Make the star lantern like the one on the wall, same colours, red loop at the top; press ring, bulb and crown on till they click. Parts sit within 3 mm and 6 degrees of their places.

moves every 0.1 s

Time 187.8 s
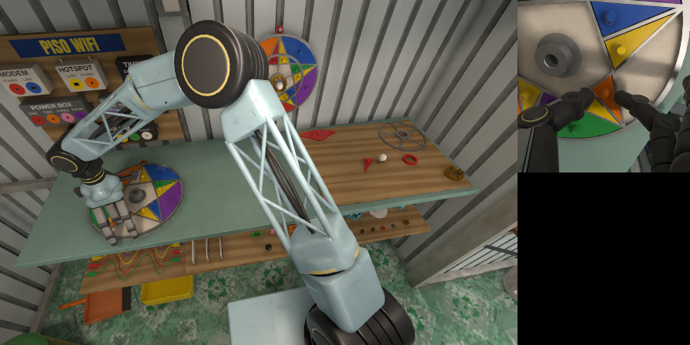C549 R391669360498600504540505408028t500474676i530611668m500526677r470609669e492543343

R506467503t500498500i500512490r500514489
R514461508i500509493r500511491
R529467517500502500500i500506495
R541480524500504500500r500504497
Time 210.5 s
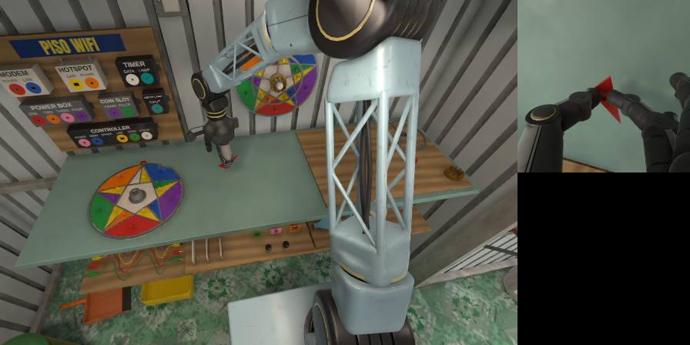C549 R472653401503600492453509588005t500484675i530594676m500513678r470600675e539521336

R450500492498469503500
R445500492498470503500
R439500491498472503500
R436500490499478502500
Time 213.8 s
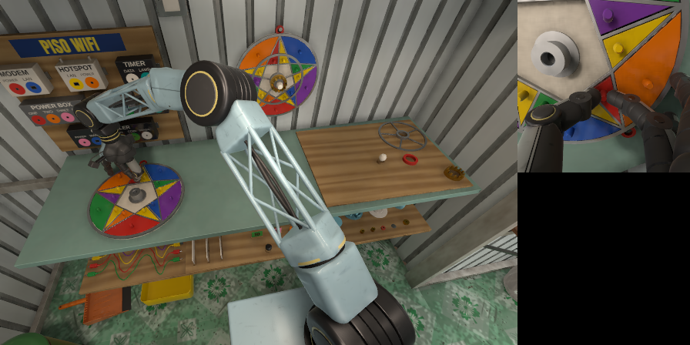C549 R387671399501600498413502550005t500484675i530594676m500513678r470600675e486563356

R501501498503500501500
hold
hold
R500500500
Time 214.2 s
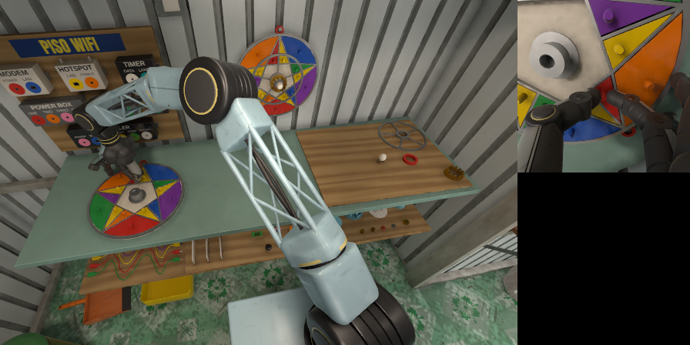C549 R387671398500600501413499550005t500484675i530594676m500513678r470600675e486561355

Rt500511496m500483493
Rt500504499m500494498
R500501500t500499500m500501500
hold
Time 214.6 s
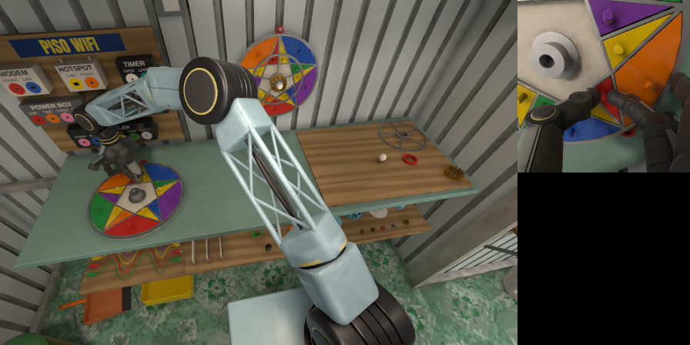C549 R387671399500600501413499550008t500484676i530594676m500515678r470600675e486561355

R500500500t500499500
Rt500499500m500500499
R500499500t500496500i500502499m500502500r500502499
R500498500t500492500i500511495m500507500r500509494
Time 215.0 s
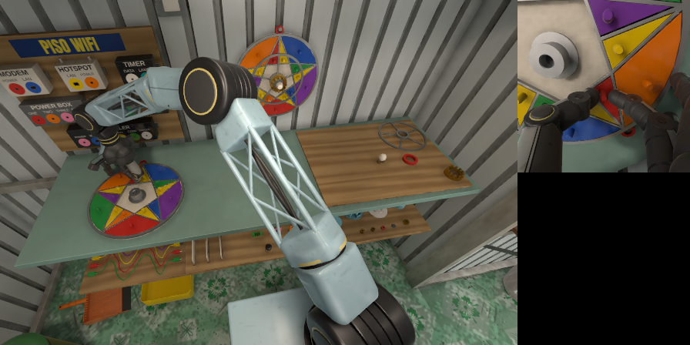C549 R387671399500600501413500550011t500482676i530594676m500516678r470600675e486561355

R500496500t500488500i500520489m500511500r500514491
R501490500t500488500m500512500r500515490
R501483500t500488500i500515490m500511500r500515489
R504471499t500489500i500511492m500511500r500511491
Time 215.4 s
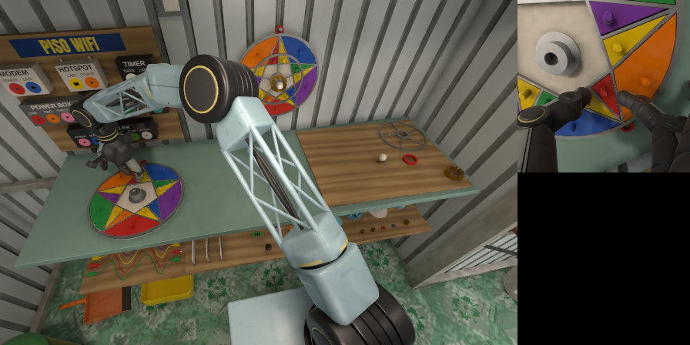C549 R387667399500600501413499550036t500469676i530614665m500529678r470616664e487559354

R510463498500499500500t500488500i500510493m500511500r500508493
R526465496500496500500t500488500i500506495m500511500
R541475493500494500500t500488500m500512500
R551486492499493499500t500491500i500501498e543468496
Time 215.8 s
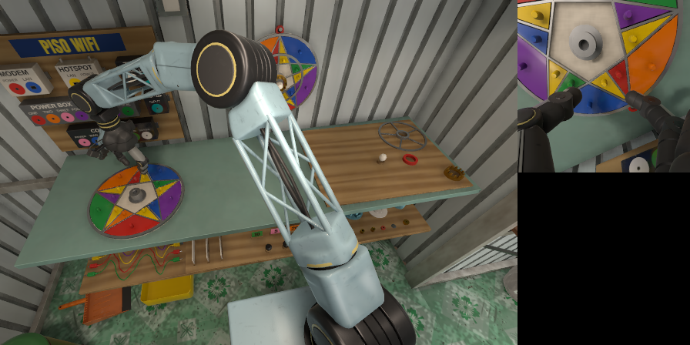C549 R397654397500600502411499546062t500456676i530622660m500542678r470624657e497547351

R554493491499493499500t500494500i500504496
R555498492498493500500i500503497
R554499491498494500500i500503497
R551499492499496499500
